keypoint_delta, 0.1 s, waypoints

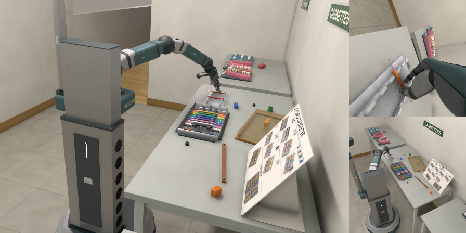R 339 622 1862, 43 88 -20, 29 7 95, 5, tips 15 32 124, 15 61 126, 6 43 74. Base. Camera 656, 3 41 91, 100 -7 0

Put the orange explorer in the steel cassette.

R501507501498499493501500502t500500500i500500500m500500500 B500500500
